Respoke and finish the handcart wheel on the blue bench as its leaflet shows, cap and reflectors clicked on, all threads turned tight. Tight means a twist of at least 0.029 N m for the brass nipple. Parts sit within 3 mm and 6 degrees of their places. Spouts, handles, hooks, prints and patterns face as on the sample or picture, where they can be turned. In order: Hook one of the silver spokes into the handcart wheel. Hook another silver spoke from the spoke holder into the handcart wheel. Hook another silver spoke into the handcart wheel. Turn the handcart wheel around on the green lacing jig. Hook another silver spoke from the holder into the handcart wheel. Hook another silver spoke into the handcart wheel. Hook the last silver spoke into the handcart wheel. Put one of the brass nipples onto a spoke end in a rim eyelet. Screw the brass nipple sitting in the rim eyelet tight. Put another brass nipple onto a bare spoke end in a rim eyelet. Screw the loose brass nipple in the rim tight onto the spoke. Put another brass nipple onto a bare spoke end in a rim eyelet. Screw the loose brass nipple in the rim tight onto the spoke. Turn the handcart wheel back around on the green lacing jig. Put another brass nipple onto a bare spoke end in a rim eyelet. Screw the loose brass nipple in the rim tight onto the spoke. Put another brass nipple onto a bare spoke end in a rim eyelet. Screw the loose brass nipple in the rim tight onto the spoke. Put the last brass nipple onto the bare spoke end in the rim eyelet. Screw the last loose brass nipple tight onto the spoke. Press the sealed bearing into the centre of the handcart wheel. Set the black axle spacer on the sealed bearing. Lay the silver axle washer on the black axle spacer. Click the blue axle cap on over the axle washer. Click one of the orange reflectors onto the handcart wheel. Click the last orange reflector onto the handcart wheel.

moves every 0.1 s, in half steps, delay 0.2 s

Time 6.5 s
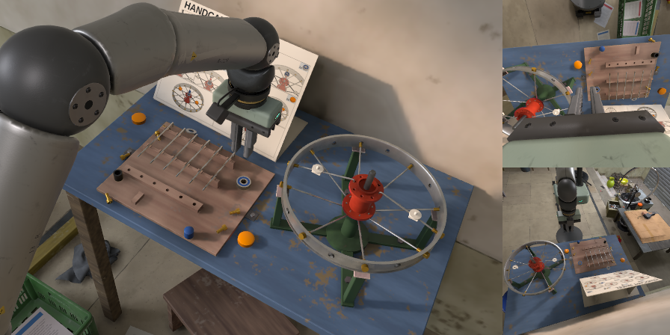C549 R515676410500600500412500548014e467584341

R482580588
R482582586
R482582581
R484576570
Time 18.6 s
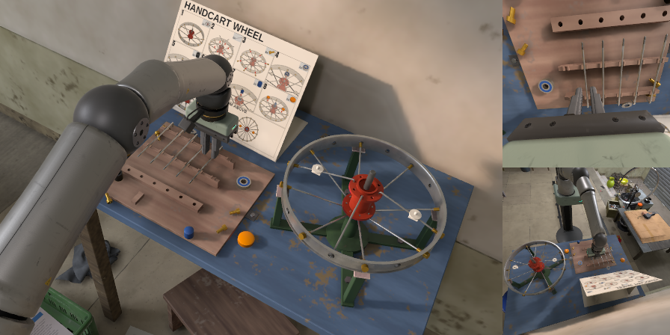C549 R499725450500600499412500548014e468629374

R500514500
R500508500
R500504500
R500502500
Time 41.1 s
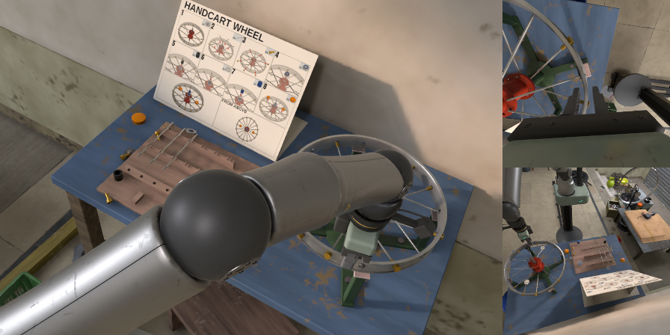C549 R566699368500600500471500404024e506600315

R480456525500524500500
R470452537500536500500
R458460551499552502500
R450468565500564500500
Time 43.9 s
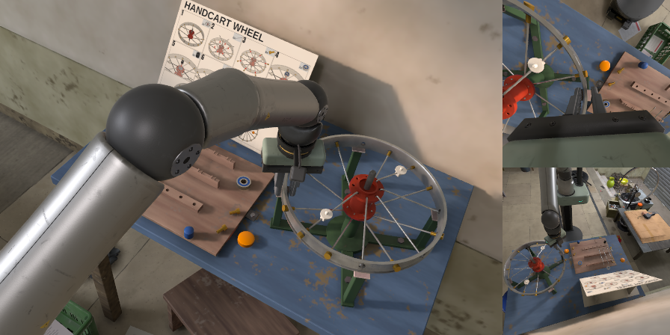C549 R539699405500600500400500495007e489599342

hold
R497500503500494500500
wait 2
R497500495500488500500
R500500484500480500500
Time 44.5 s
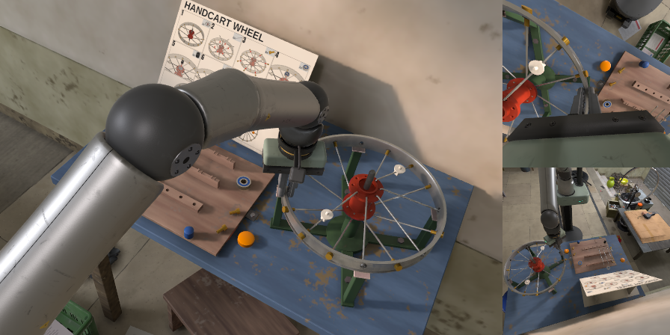C549 R539699404500600500400500498007e489599341

R503500471500470500500
R506500461500462500500
R509500458502460501500
R511500458502460501500
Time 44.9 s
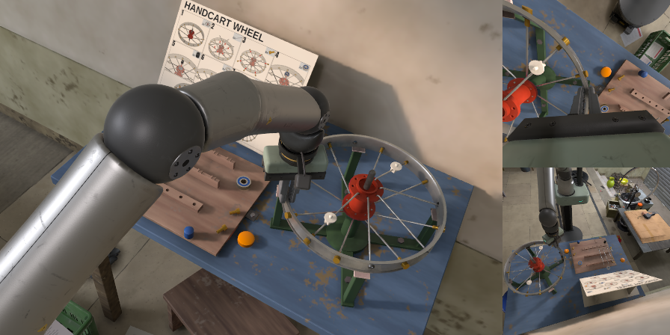C549 R539700399501600500401501486007e489597339

R515498460500458500500
R516498461499460502500
R518498463499460502500
R520498462502460501500
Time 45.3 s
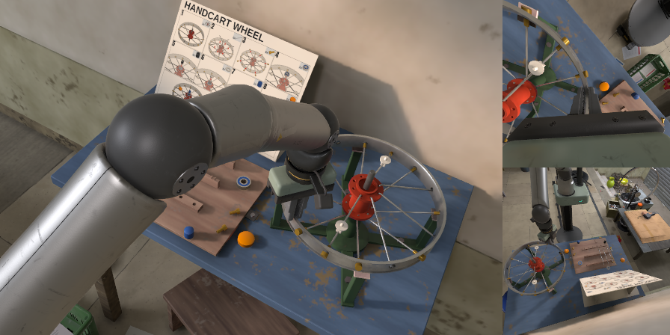C549 R542700390500600500408500462007e491594332

R522498467502460501500
R524498468500460500500
R525498469499460502500
R528498469500460503500
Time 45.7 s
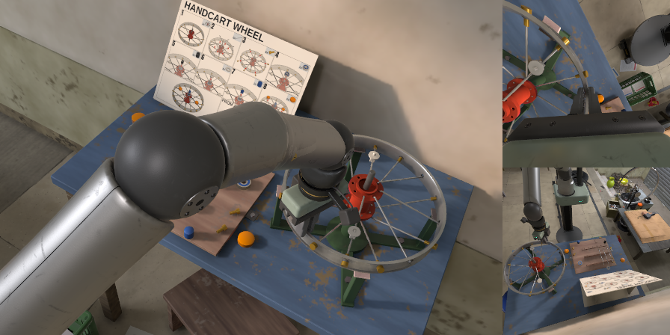C549 R547700382501600500419501441007e494593326

R531498471502460501500
R532498474500460500500
R535498477499460502500
R536498478499460502500
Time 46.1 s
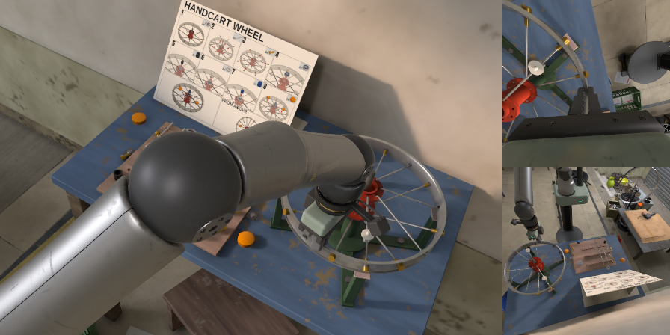C549 R554700375501600500436501423007e498595320

R538498479502460501500
R537498484502462501500
R529498487499468502500
R520498491499474502500
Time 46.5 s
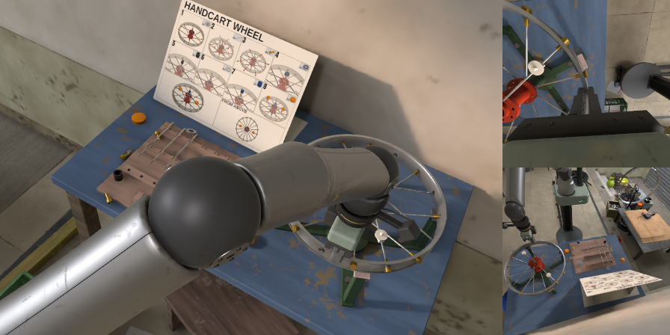C549 R563700370501600500456501410007e503598316

R509498495500482500500
R501498498500488500500
hold
hold
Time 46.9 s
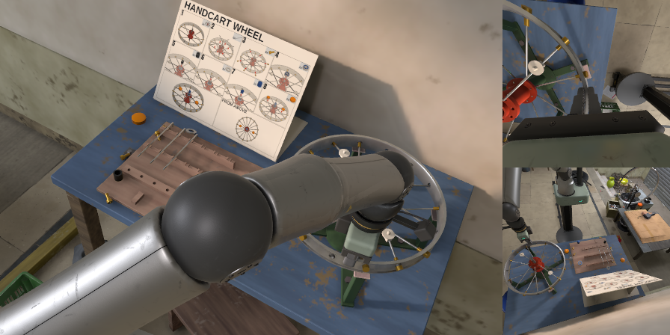C549 R567700368501600501467501406007e506601314

R500500500500500500500
hold
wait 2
R500500500500498500517
hold
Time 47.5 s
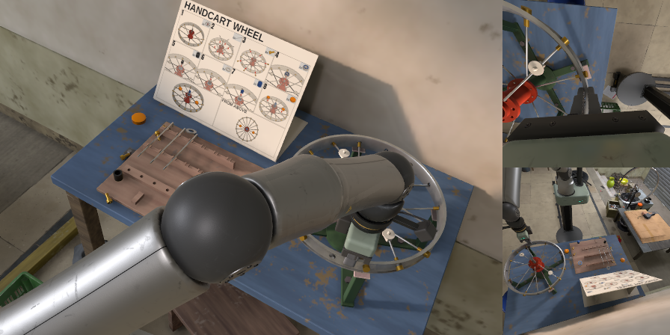C549 R567700368501600501466501406007e506601314

hold
hold
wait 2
R497492500499496502500
R494484501499494502500
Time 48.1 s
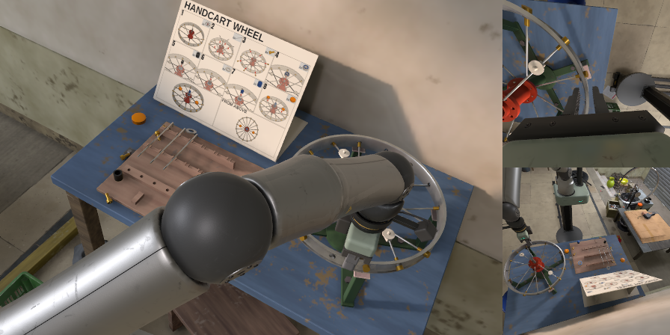C549 R567700368501600501467501406024e506601314

R491474508499500502500
R482468519500510500490
R464466538500522500500
R448468553500532500500
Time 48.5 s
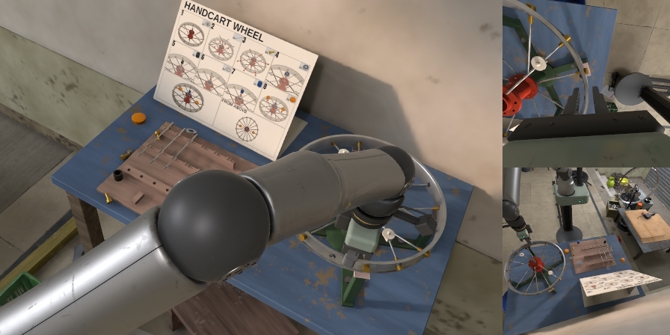C549 R566696369500600500469500405024e505599314

R433480569500540500500
R423490582500548500500
R417500585499552502500
R418504588499550502500
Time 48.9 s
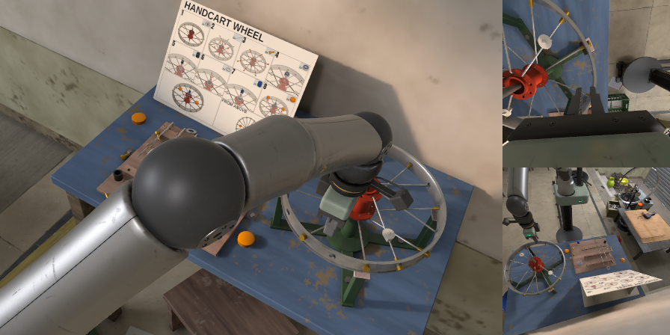C549 R555690381500600501448501415014e498594321

R417510585500550500500
R417512585500550500500
R417514585500550500500
R419518586500550500500
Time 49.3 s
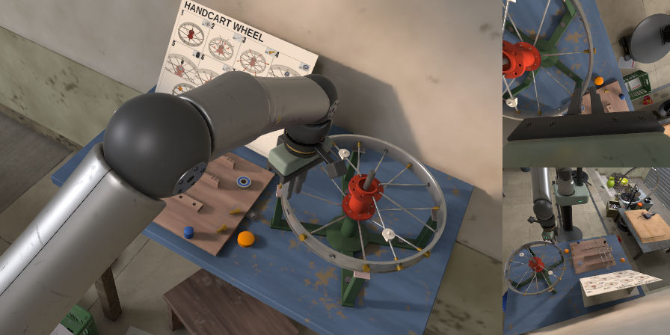C549 R537691400500600500419500441014e490594333

R417522585500550500500
R419524583500550500500
R420526585500548500500
R420528585500548500500
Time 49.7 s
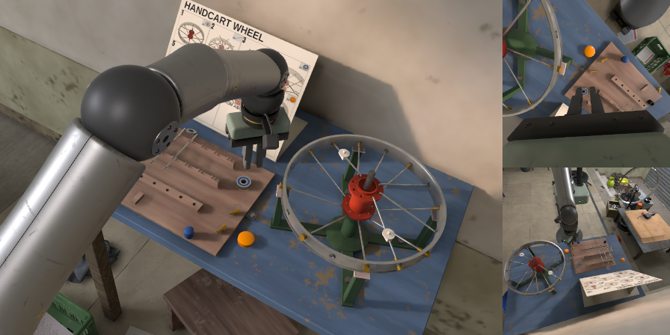C549 R519695419500600500403500476014e481598347

R420534585500548500500
R421540580500546500500
R424548577500544500500
R430554572501540498500
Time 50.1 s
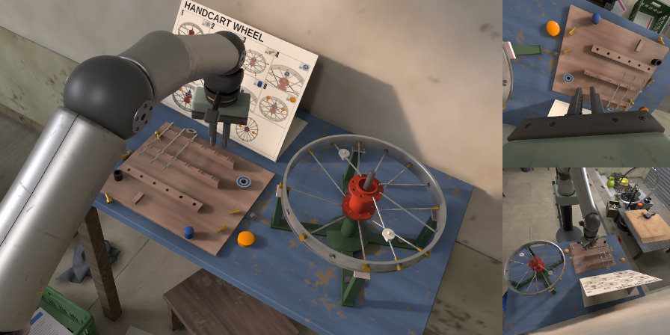C549 R502701439500600500401500513014e471607361

R442560561501532498500
R458558545500524500500
R473544530502516501500
R485530516
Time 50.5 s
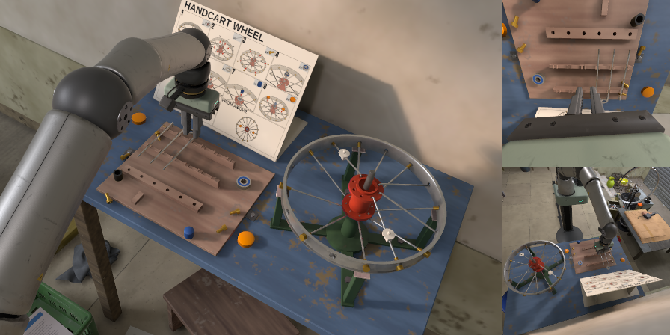C549 R487713455500600500409500542014e462622374

R495516506
R499506502500500500500
R500500500
hold
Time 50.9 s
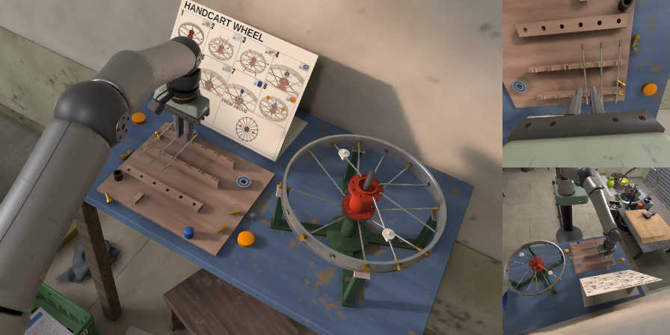C549 R483720459500600500412500548014e460630377

R500502500
R500510500
R500518500
R503526500
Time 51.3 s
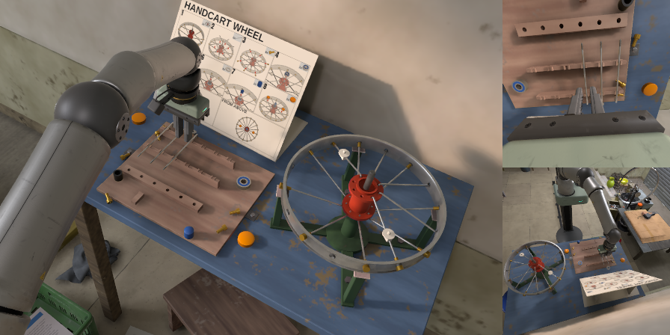C549 R483721459500600500412500548014e460630377

R503532500
R500530500
R500522500
R500514500
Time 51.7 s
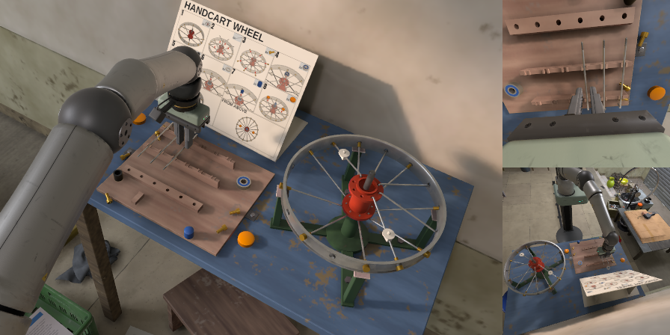C549 R483727459500600500412500548014e461634378

R500510500
R500506500
hold
R500500500500500500486
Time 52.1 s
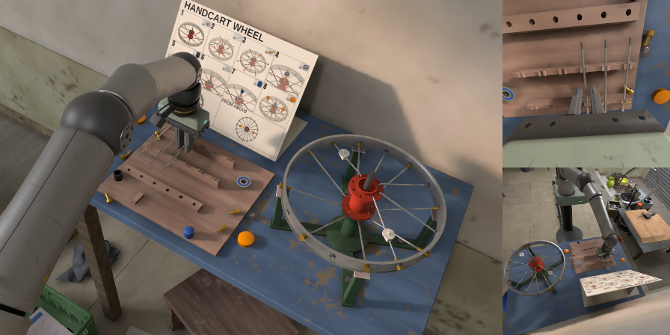C549 R483730459500600500412500548014e461636379

hold
hold
hold
hold
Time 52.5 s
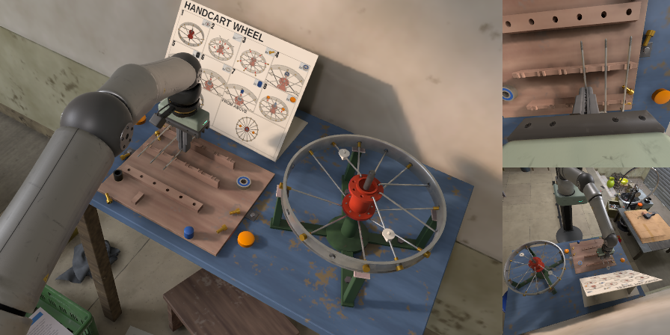C549 R483730459500600500412500548001e461636379

hold
R500494500
R501486498
R508472494501502498500
R517458488503506497500
R535442477502510494500
R552436465501514493500
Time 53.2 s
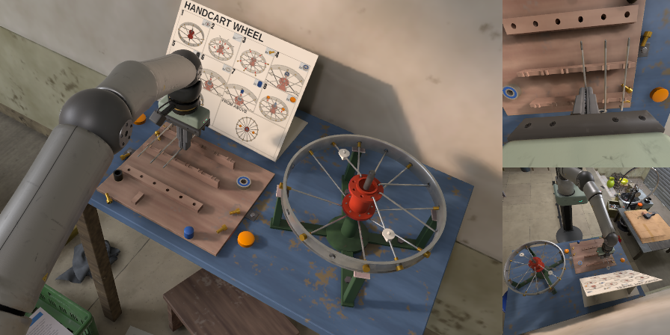C549 R484727458500600500413500549001e461633378

R569434453503520490500
R583438443506524489500
R586442439507524488500
R590446437507526488500
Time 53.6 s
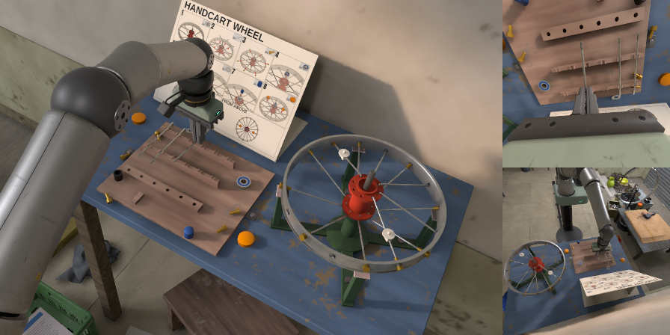C549 R494713451506600502419504558001e462618372

R592450435507526488500
R594452435507526488500
R594456435509526486500
R596458434510526488500
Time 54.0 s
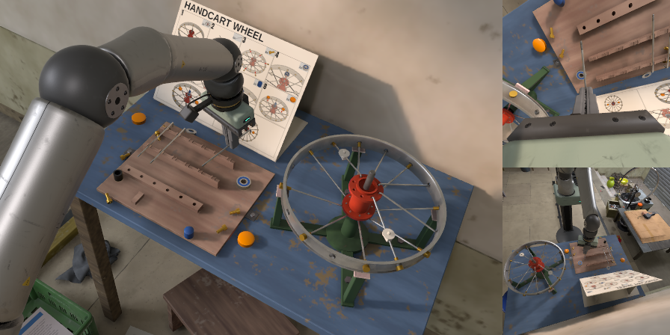C549 R514701436516599506432507573001e465604362

R596460434510526488500
R596464434510526488500
R596472434512524489500
R596480434513524490500
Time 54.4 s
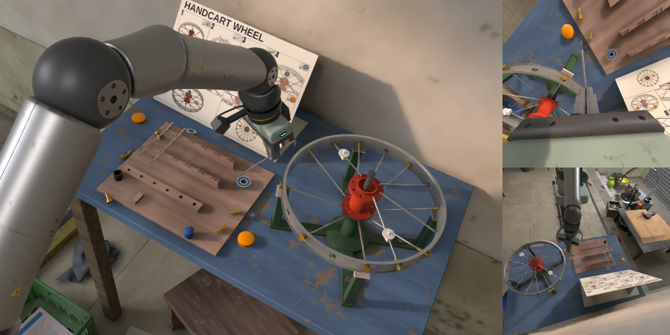C549 R535692421527596509449507586001e468595353

R582496441510522490500
R565510455509516492500
R545522470505510494500
R526528480503506497500
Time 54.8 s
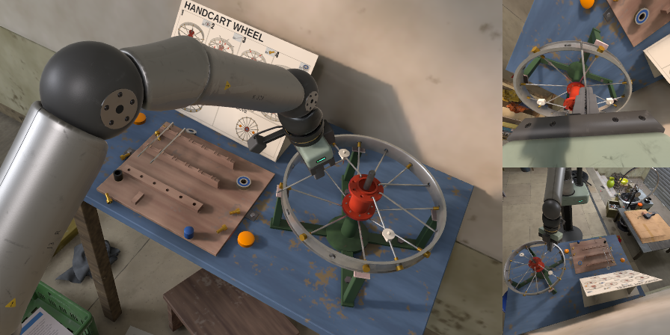C549 R555688407536592511466502594001e473592347

R509524492501502498500
R504516498
R500508500
hold
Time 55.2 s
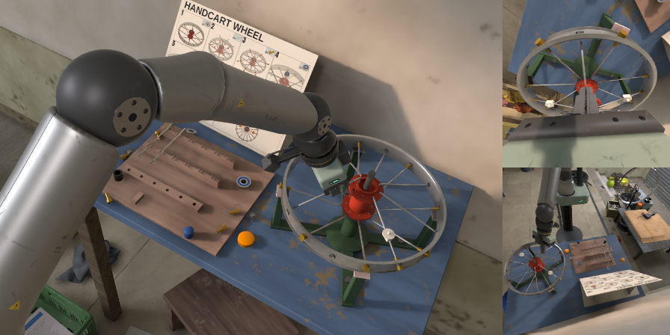C549 R562693402540591512471500596001e476594347

hold
hold
R497502500
R494504498500500503500
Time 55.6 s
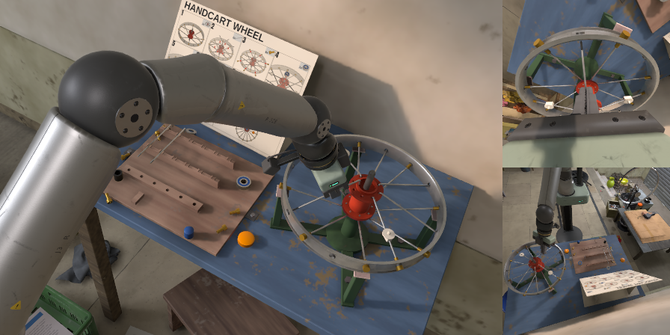C549 R562694402540591512471500596001e476595348

R491506498499500504500
R490506497498500506500
R491508498498500509500
R497510497497500510500
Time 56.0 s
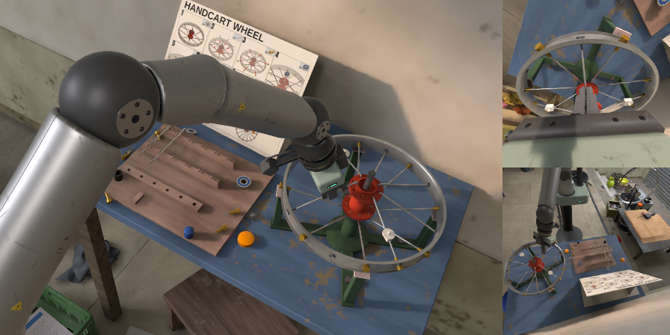C549 R560695402538592512471500596001e477595347

R500512500495500512500
R499512502497500513500
R501510498497500510500
hold
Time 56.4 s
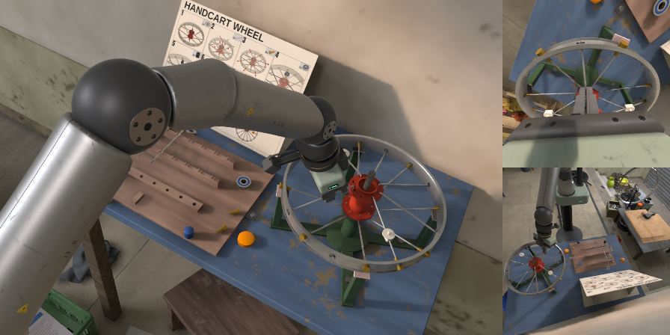C549 R560697401530595509471500596001e479596347

hold
hold
R500500500502500501513
hold
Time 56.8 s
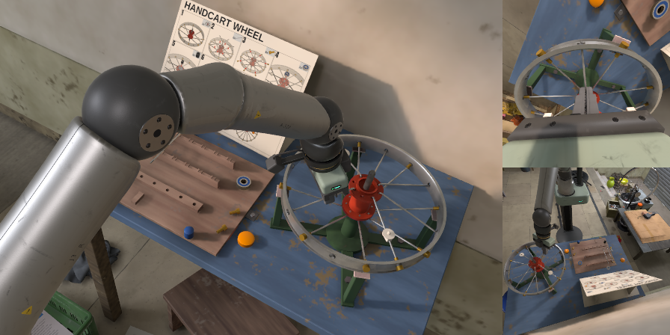C549 R560698401527596508471500596001e482598347

R500500500500500500500
hold
hold
hold
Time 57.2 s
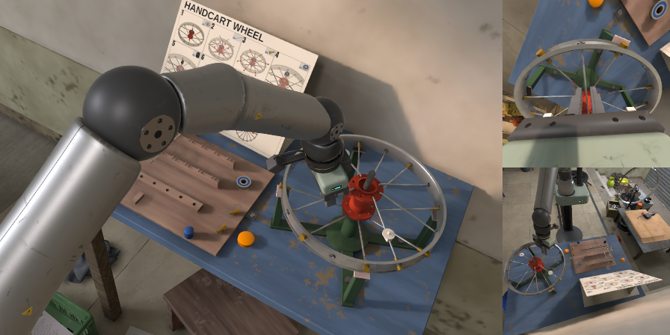C549 R560698401526596509471499596014e482598347

R500496500
R497488500
R487478503499498502500
R474474510497496500500
R457474521496492502500
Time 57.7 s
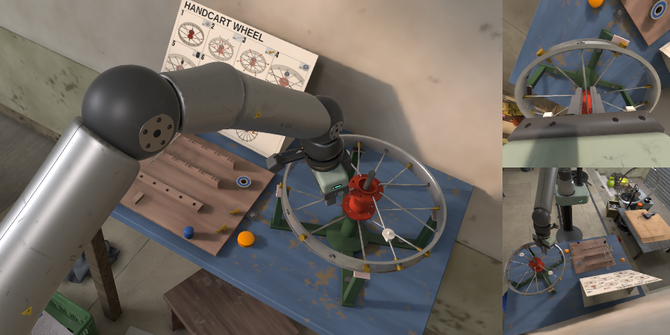C549 R560697401526596509471499596014e482597346

R439478533495486503500
R424488549493480505500
R413500558492478506500
R410512563492478506500
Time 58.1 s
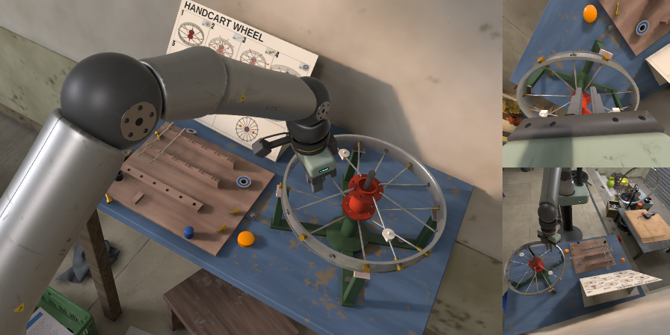C549 R550691406524597508464501593014e476594347

R410518566492476506500
R410522566494476508500
R411526564494476508500
R411528564494476508500
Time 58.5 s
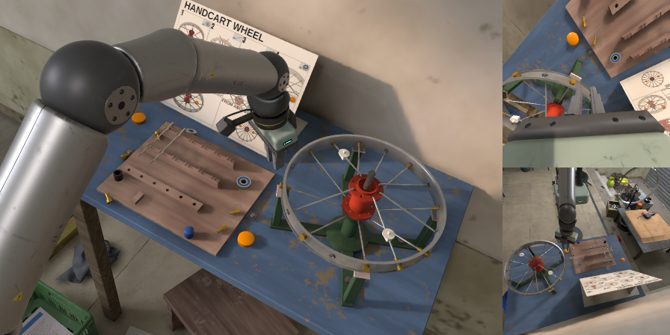C549 R531693420518598506448505585014e470595353

R411528567494476508500
R414530567495478506500
R414534564496478507500
R415536562496476507500
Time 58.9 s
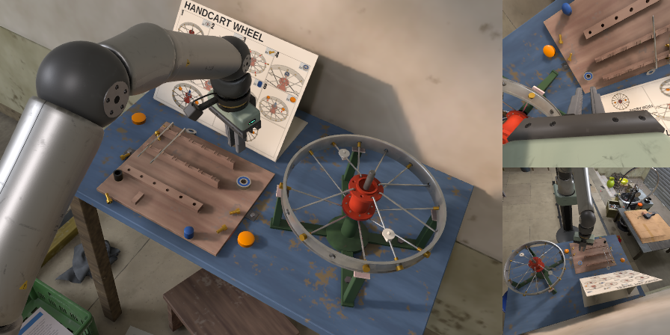C549 R511699435512599504433505574014e465602361

R417538564496476507500
R417544564496478507500
R421548559496480507500
R433548551498484506500
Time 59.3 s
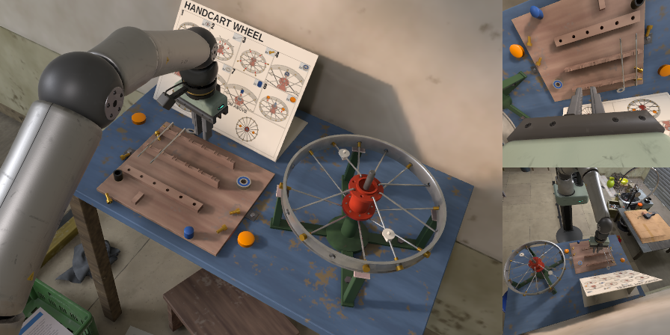C549 R493707450506600502421503561014e461613370

R447544542499486504500
R466534529500490503500
R479524516500496503500
R489512507
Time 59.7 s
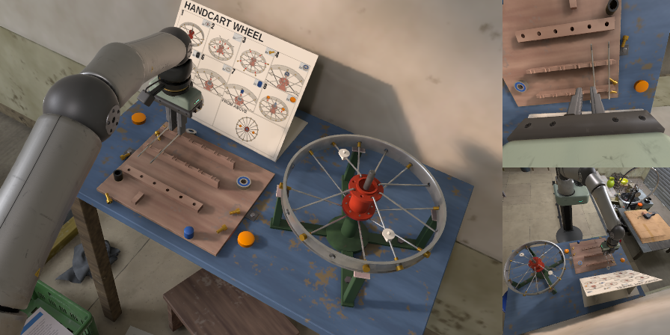C549 R478717461501600500413501550014e457629378

hold
hold
hold
R502508501
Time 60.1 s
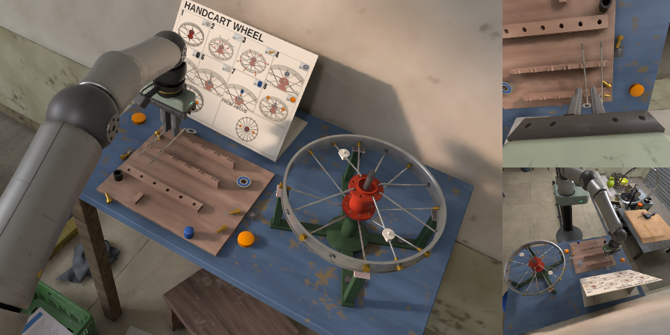C549 R475721463500600500412500548014e456634380

R502520501
R502530501
R502532501
R502528501
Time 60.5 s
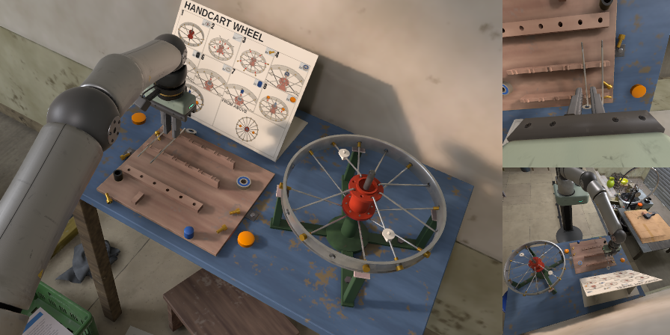C549 R475723464500600500413500548014e456635380

R500522500
R500516500
R500510500
hold
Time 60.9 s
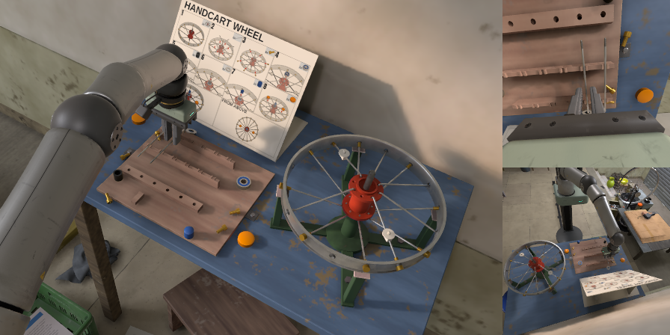C549 R475729464500600500413500548014e456639381

hold
R500500500500500500486
hold
hold
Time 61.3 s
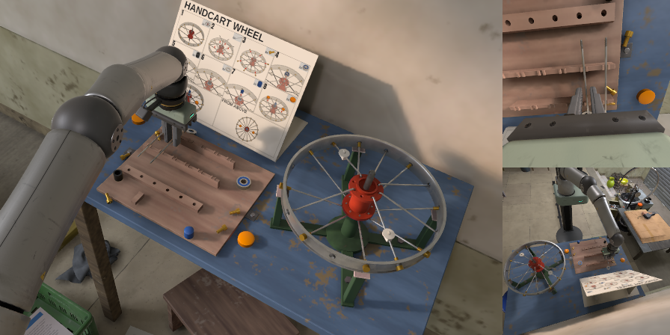C549 R475730464500600500413500548013e456640381

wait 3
R500494500
R500486500
R507472495
R517460488501500498500
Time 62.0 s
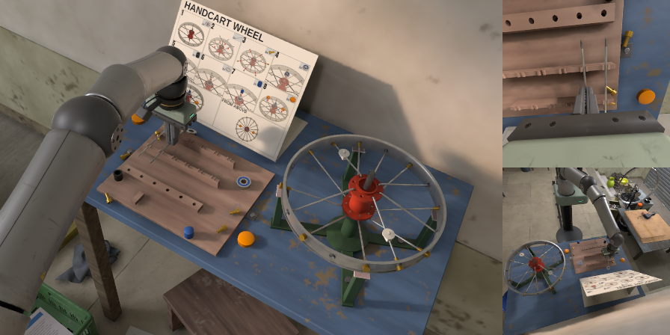C549 R475730464500600500413500548001e456640381

R533450475504500498500
R550444464507500498500
R569442451508498496500
R580444444509498495500
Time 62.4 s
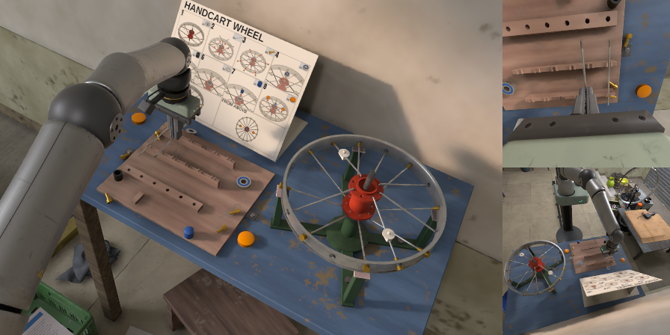C549 R479721461501600502412500548001e458630378

R583450439509500495500e541422443
R588454437509500495500
R590458437509500495500
R589458436509500495500
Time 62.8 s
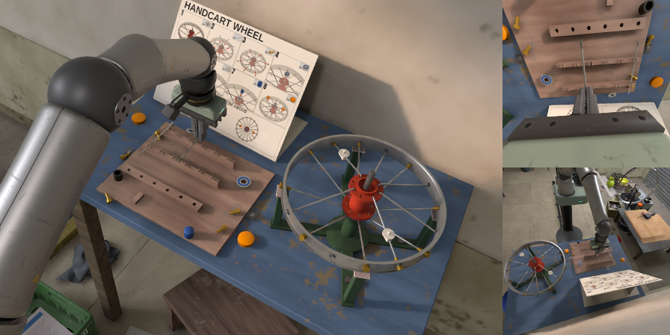C549 R495709449504599509412500548001e465611367

R590462434509500495500
R590464434509500495500
R590466434509500495500
R592466435509500495500
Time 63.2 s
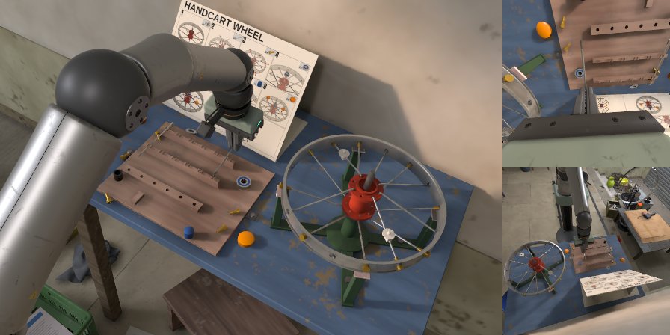C549 R515700434509598517412500547001e473599354

R593468434509500495500
R593468434509500495500
R593472434511500493500
R593474434512500495500
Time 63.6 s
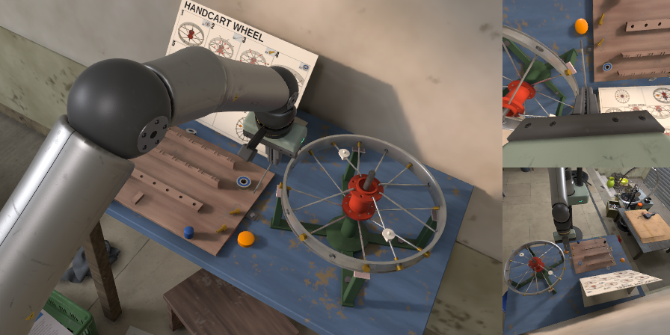C549 R535693419513596524412500547001e481592341

R591482433511500496500
R589488436509500495500
R578502445509500495500
R562516455
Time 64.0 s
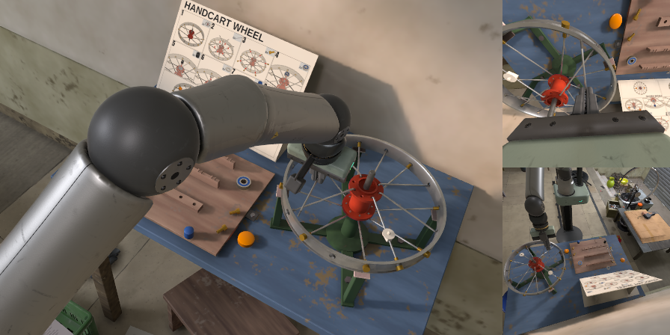C549 R556687404517593532412499547001e489590328

R543526470504500498500
R524530483
R509524492501500498500
R501516498
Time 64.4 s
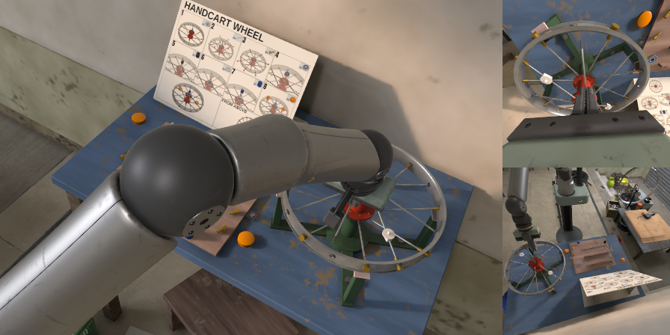C549 R570690393519591537412499547001e497594321

hold
hold
R500500500
hold
